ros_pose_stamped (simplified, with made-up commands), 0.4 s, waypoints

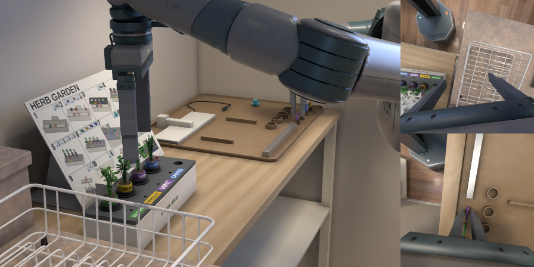R 267 -663 46, -1 0 -100, 94 -34 -1, 20. L 624 398 332, 0 0 -100, 0 100 0, 128. Base. Camera 440 1409 697, 7 -94 -33, -100 -7 -2
right_pose: {position: {x: 0.2669, y: -0.6633, z: 0.0464}, orientation: {x: -0.820, y: -0.572, z: 0.001, w: 0.003}}
right_gripper: {position: 0.0196}
left_pose: {position: {x: 0.6239, y: 0.3977, z: 0.3321}, orientation: {x: 0.001, y: -1.000, z: -0.001, w: 0.001}}
left_gripper: {position: 0.1280}
base: {forward: 0.0000, left: 0.0000, turn_left: 0.000}

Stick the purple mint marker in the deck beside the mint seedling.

right_pose: {position: {x: 0.2669, y: -0.6631, z: 0.0402}, orientation: {x: -0.820, y: -0.572, z: 0.000, w: 0.002}}
left_pose: {position: {x: 0.6238, y: 0.3978, z: 0.3321}, orientation: {x: 0.001, y: -1.000, z: 0.000, w: 0.001}}
